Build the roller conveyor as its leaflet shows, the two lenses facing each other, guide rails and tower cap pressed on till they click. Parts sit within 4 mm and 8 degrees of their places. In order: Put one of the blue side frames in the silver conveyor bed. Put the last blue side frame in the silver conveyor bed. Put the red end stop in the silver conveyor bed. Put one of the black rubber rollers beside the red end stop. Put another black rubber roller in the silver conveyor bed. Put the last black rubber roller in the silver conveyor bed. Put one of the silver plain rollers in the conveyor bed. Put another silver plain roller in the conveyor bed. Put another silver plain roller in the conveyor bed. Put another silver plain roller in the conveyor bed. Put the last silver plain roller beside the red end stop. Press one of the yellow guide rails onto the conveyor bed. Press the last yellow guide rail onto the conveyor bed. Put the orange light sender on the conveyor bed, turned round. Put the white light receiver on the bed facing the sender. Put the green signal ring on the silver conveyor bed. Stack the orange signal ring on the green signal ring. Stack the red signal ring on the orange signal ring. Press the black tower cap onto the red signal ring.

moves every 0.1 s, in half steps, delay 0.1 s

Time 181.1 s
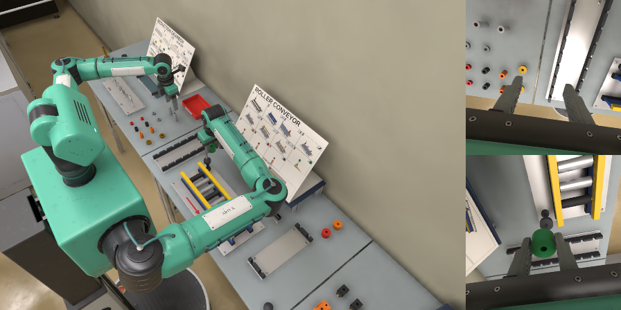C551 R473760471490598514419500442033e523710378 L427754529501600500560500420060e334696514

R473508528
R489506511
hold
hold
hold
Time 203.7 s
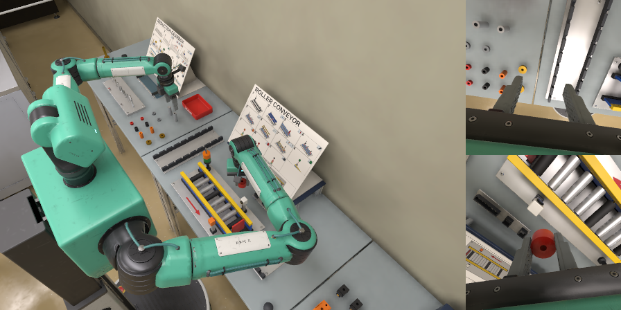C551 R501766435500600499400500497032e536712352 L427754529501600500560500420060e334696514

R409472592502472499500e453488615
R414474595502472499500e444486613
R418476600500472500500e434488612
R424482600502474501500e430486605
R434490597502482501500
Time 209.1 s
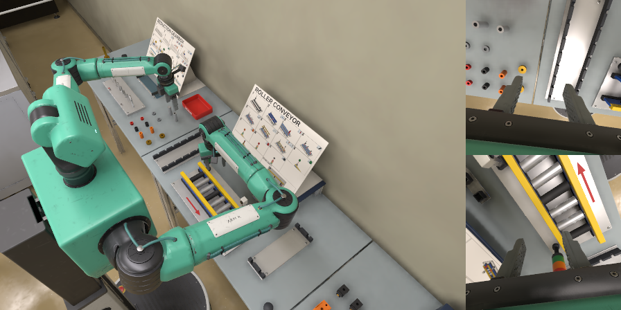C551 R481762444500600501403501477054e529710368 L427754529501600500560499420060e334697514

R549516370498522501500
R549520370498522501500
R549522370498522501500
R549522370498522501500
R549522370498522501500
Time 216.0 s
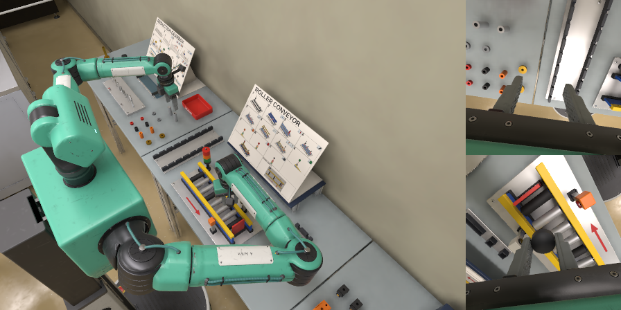C551 R493770414500600500402500479033e540714334 L427754529501600500560500420060e334697514

R451470622502472499500e462482631
R451472622502472499500e454482625
R452474624502472499500e445482621
R450476626502472499500e435482618
R452480624502476499500e427484612
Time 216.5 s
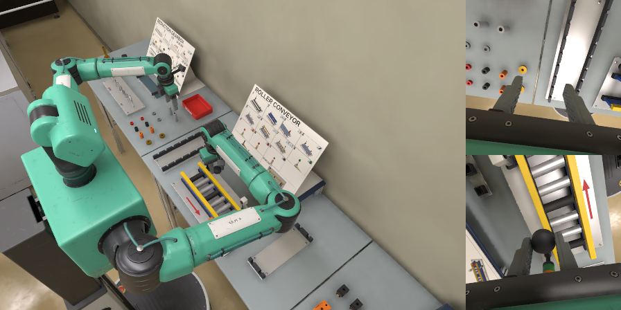C551 R480762447500600499411500454033e529710369 L427754529501600500560500420060e334697514

R455488614504482499500e426490598
R460494603504488499500e426492585
R472506572e442500560
R486514539502498499500e464506533
R497512513e485504513
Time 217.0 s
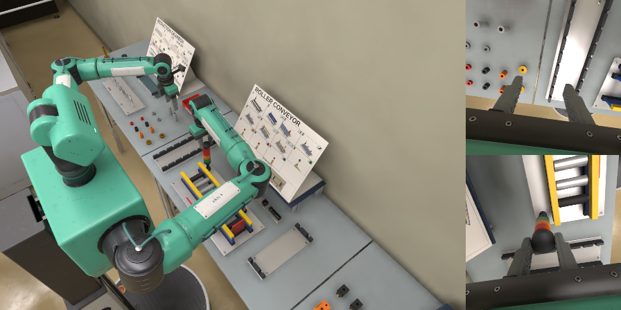C551 R468761476500600499419500441033e510707393 L427754530501600500560499420060e334696514

Re493502506
hold
hold
hold
hold
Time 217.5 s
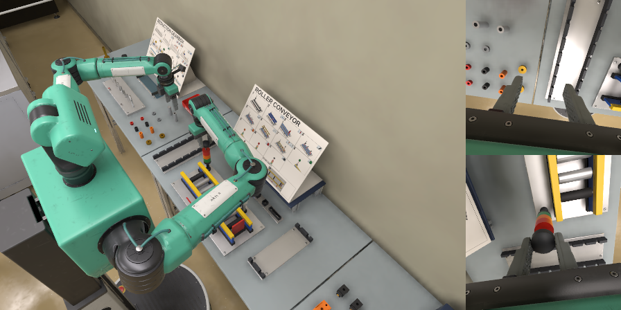C551 R468762477500600500419500441033e509707394 L427754529501600500560500420060e334696514

hold
R500498494
hold
R501498496
hold
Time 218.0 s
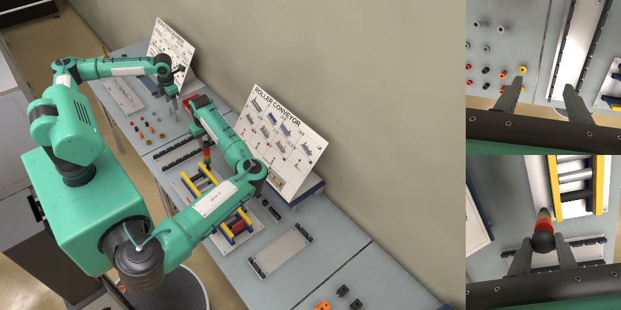C551 R468762477500600500419500441033e510707393 L427754529501600500560499420060e334696514

hold
R498508499501500502500
R498518499
R497524497
R499524496
R499522496
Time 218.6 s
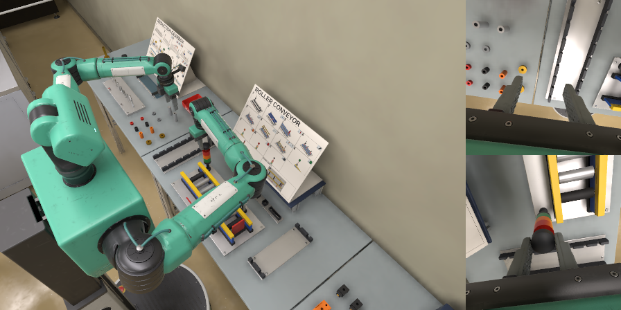C551 R468766477499600500419500441033e509709393 L427754529501600500560499420060e334696514

R499518496
R501512496
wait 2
R501504496
R501508496
R501510496
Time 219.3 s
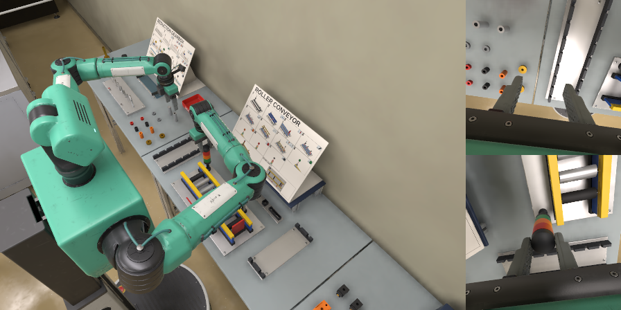C551 R467769478499600500419500441033e509712393 L427754529501600500560499420060e334696514

R501514496
hold
R503512495
R503506495500500500500
R503500495
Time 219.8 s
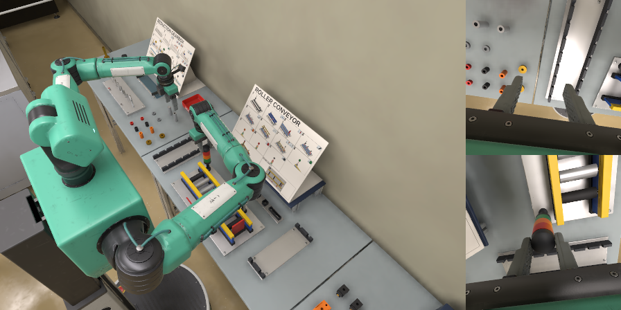C551 R467770478499600500419500441033e508712393 L427754529501600500560499420060e335696514

R503496495
R503492495
R503490495
hold
hold
R503490495500500500513
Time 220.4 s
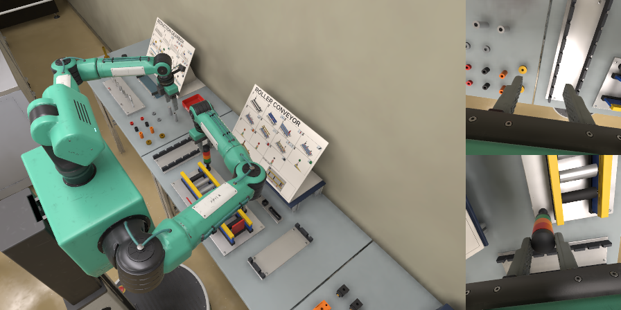C551 R467770478499600500419500441033e509712393 L427754529501600500560499420060e334696514

hold
hold
hold
R498492499
R499476498
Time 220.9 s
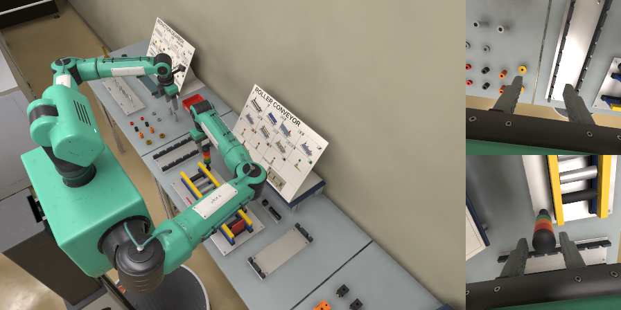C551 R468768477499600500419500441046e509711393 L427754529501600500560500420060e334696514

R498454494500500500524
R498436486e510462499
R496428472e517460493
R493428452
R489436430
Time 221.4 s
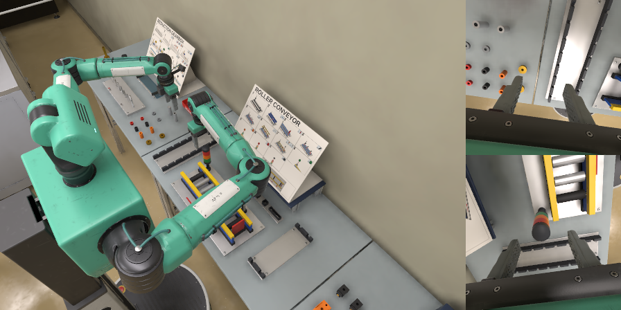C551 R467753473499600500419500441070e513703391 L427754529501600500560499420060e334696514

R487448410
R486464413
R490478434
R494488462
R495496483
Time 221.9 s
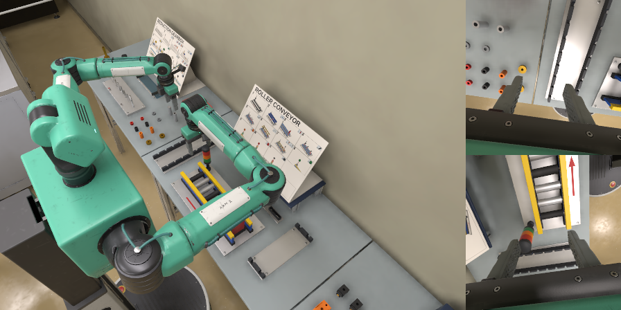C551 R465745456500600501419500441070e521701383 L427754529501600500560500420060e334696514

hold
hold
hold
R508498485
R522496473
